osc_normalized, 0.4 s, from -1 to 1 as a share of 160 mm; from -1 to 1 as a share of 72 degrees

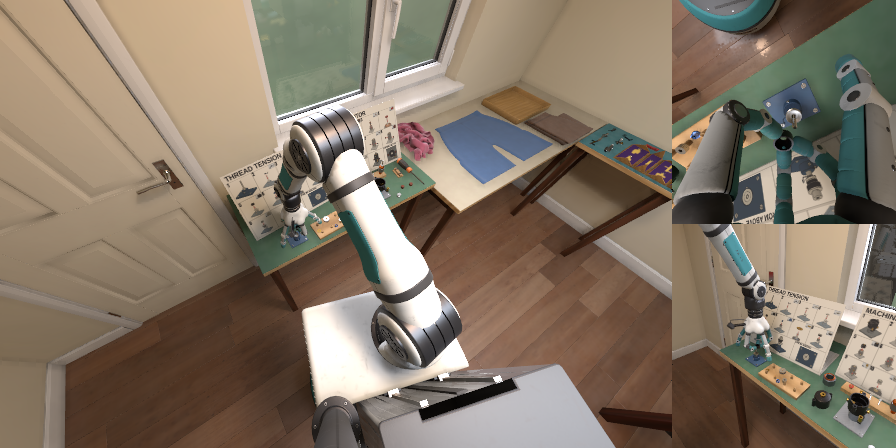R 556 194 75, 0 -1 -100, 91 41 0, 17, tips 0 -17 132, 89 -29 145, 10 13 132, -10 14 132, -89 -29 145. Camera 11 172 906, 53 -14 -84, -24 -97 0

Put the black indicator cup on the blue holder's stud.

[-0.015, 0.073, -0.035, 0.000, 0.000, 0.000, 0.97, 0.000, 0.000, 0.000, 0.000, 0.000, 0.000, 0.000, 0.000, 0.000, 0.000, 0.000, 0.000, 0.000, 0.000, 0.000]
